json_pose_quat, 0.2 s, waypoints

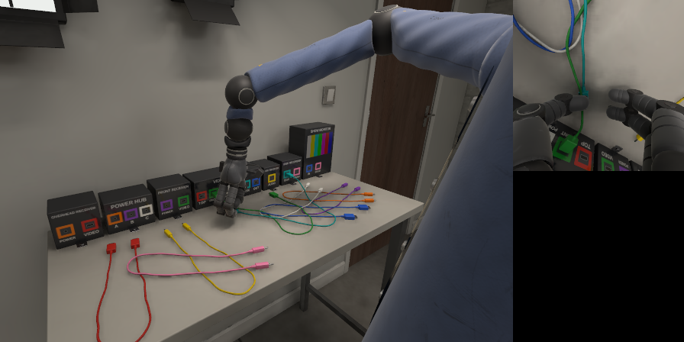R 756 -143 24, 9 5 -99, -57 82 -1, 27, tips 0 -26 159, 15 24 160, -15 24 160. Base. Camera 82 250 423, 77 -55 -33, -58 -81 0
{"arm": {"position": [0.756, -0.143, 0.024], "rotation": [0.052, -0.299, 0.953, 0.013], "gripper": 0.027, "thumb": [0.000, -0.026, 0.159], "index": [0.015, 0.024, 0.160], "middle": [-0.015, 0.024, 0.160]}, "base": [0.000, 0.000, 0.000]}

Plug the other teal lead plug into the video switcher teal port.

{"arm": {"position": [0.764, -0.154, 0.016], "rotation": [0.052, -0.297, 0.953, 0.013]}}
